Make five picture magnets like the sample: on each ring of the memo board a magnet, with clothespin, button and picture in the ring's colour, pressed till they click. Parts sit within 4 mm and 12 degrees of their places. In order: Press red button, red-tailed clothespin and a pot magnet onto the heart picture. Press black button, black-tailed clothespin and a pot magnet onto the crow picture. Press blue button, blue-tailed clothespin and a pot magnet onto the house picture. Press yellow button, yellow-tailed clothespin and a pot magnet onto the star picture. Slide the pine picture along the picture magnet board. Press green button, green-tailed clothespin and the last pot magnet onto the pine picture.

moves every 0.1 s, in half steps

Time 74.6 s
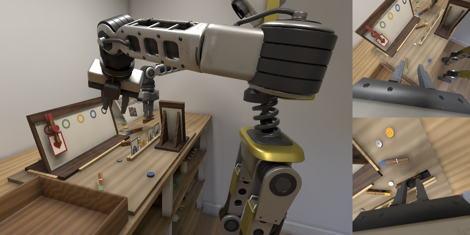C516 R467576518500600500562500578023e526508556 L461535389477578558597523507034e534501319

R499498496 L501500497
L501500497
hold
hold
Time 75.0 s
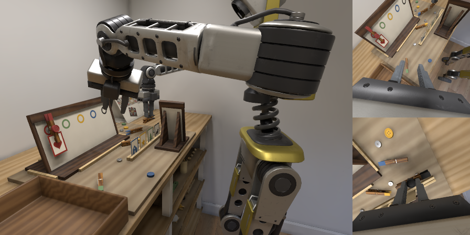C516 R467576517500600501562500578023e526508556 L461535389477578558597523507034e534501319

R514506504500480500500
R527514505500460500500
R532530506499454498500
R527540505497458499500
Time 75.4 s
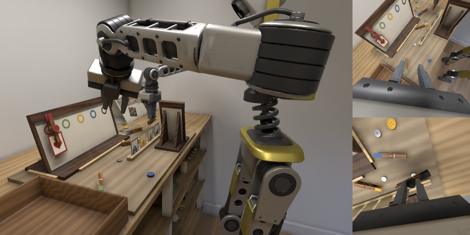C516 R471579518500600501543500590023e529508558 L461535389477578558597523507034e534501319

R517530505498474501500
R507510502
hold
hold
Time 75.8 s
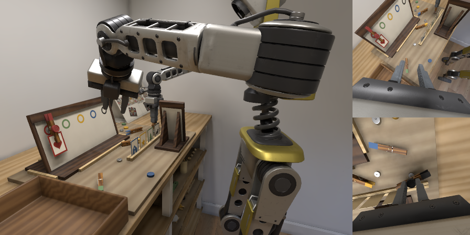C516 R473583519500600500532500595023e531510559 L461535389477578558597523507034e534501319

hold
hold
R498514501
R498526501502498499500
R500528500
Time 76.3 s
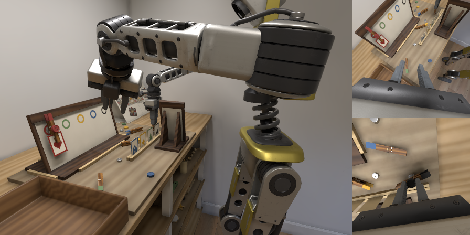C516 R473586519500600500531500595023e530511558 L461535389477578558597523507034e534501319

R500524500500500500500
R500520500
R500520500
R500522500
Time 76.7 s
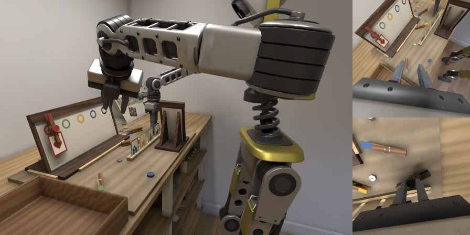C516 R473589519500600500532500595023e530513557 L461535389477578558597524507034e534501319

R503528501
R503528501
R503522501
R503486501
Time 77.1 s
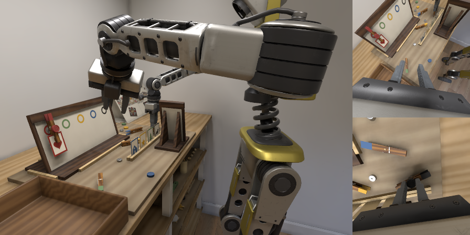C516 R473590519500600500532500595023e530513557 L461535389477578558597524507034e534501319

R503452501e503474508
R500448500
hold
hold
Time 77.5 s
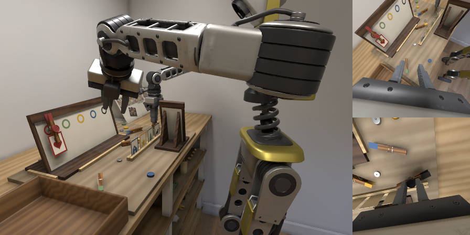C516 R473582519500600500532500595023e531509559 L461535389477578558597523507034e534501319

hold
hold
R499520498
R499540498
